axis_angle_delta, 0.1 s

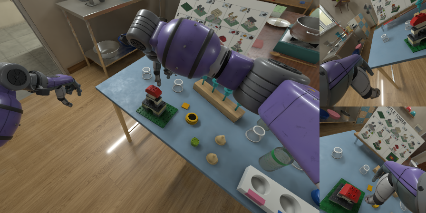R 574 -16 952, -12 0 -99, 78 -61 -10, 27, tips 15 18 124, 15 76 125, 6 44 74, -10 41 66. L 531 340 888, 0 0 -100, -97 26 0, 27, tips 14 -18 124, 15 -76 125, 7 -43 74, -10 -41 66. Base. Head 0 52. Camera 158 0 1315, 61 0 -79, 0 -100 0

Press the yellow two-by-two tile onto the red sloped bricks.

right position: 0.0 0.0 0.0; gripper: 5.4; thumb: 0.0 -2.2 0.1; index: 0.0 2.4 0.0; middle: 0.0 0.0 0.0; ring: 0.0 0.0 0.0
left position: 0.0 0.0 0.0; gripper: 2.7; thumb: 0.0 0.0 0.0; index: 0.0 0.0 0.0; middle: 0.0 0.0 0.0; ring: 0.0 0.0 0.0
base: 0.0 0.0 0.0
head: -0.1 -0.2
